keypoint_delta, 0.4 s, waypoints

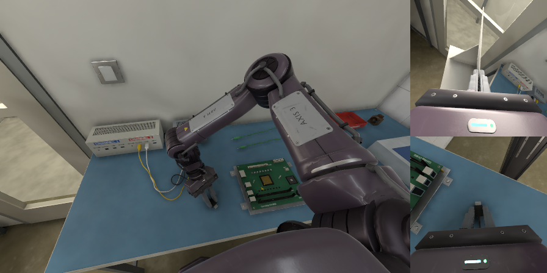R 26 582 227, 39 82 -42, -73 0 -68, 19. L -676 220 28, -30 63 71, 72 -34 61, 3. Base. Head -25 46. Camera 598, 0 72 69, 100 0 0

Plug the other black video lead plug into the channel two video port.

R501494500485501488513501514 L500499499498501498504498504 B500500500
